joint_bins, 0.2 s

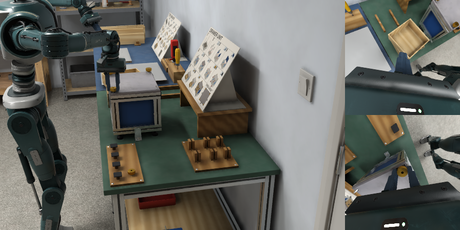R joints 103 67 -109 123 91 -82 159, 375 -274 1056, 1 0 -100, -97 25 0, 27. L joints 74 108 -71 134 107 -50 -17, 356 322 1147, 49 -42 -76, -65 -76 1, 0. Torso joints 505. Base. Camera 318 -1897 1641, 17 90 -41, 98 -19 -2

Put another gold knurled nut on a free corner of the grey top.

128 129 127 129 128 128 137 1 128 128 128 128 128 128 128 1 128 128 128 128
